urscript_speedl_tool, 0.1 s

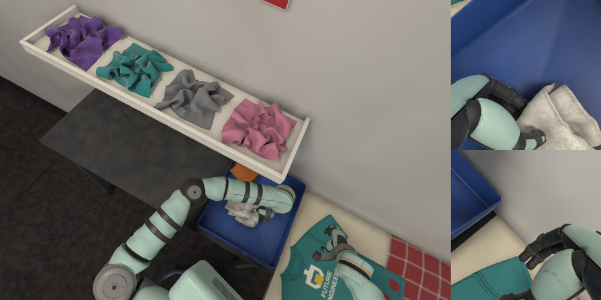R 436 819 95, 0 100 0, 46 0 89, 43, tips 12 11 105, 17 67 105, 3 67 105. L 226 940 210, -65 74 15, -73 -67 16, 15, tips 13 -27 104, 18 -54 105, 3 -55 105. Base. Camera 1776, 10 89 45, 99 -12 0

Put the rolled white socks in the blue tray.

speedl(in_tool([0.000, 0.000, 0.000, 0.00, 0.00, 0.00]), a=5) # right
rq_move(119) # right
set_thumb([0.000, 0.000, 0.000]) # right
set_index([0.000, 0.000, 0.000]) # right
set_middle([0.000, 0.000, 0.000]) # right
speedl(in_tool([0.000, -0.007, -0.006, 0.60, -0.02, 0.00]), a=5) # left
rq_move(182) # left
set_thumb([-0.003, 0.022, -0.001]) # left
set_index([0.000, -0.022, -0.002]) # left
set_middle([0.000, -0.018, -0.001]) # left
set_base([0.000, 0.000, 0.00])
